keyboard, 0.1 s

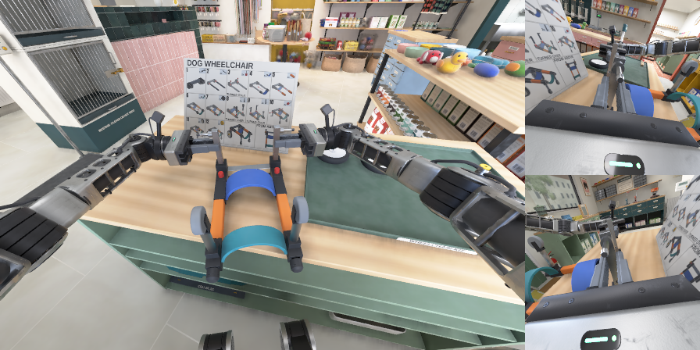R 46 290 451, -99 0 -10, -10 1 99, 15. L -135 290 432, 99 0 10, 10 -1 -99, 15. Base. Head -7 43. Camera 404, 0 69 73, 100 0 0

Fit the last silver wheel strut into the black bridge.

R> f3 x15 L> f3 j1 x15
